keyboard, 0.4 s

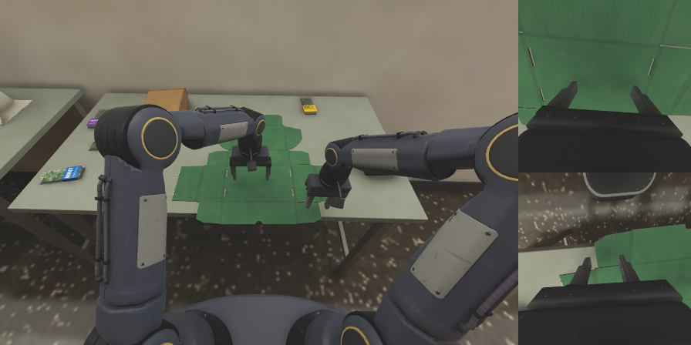R 181 599 373, -8 100 0, -100 -8 0, 50. L -28 600 486, 0 100 -1, -100 0 0, 100. Base. Head 0 50. Camera 1442, 0 77 64, 100 0 0

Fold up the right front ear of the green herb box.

R> a1 s1 L> d2 f31 w2
